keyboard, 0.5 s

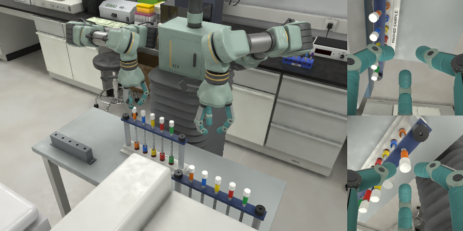R -143 577 918, 3 100 4, 36 -5 93, 26, tips 0 -21 147, 18 11 147, -18 10 147. L 112 492 656, 0 100 0, -13 0 99, 32, tips 0 24 147, 21 -12 147, -21 -12 147. Base. Camera 831, 1 57 82, 100 -1 0

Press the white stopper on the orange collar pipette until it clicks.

R> x1 L> x1
